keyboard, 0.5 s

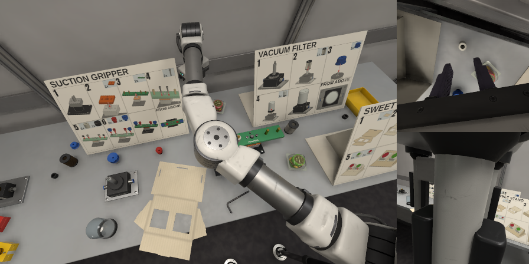R -32 547 521, 1 100 -1, 74 0 67, 38. Base. Camera 655, -3 87 49, 100 4 0

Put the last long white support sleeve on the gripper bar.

> a4 f41 w2
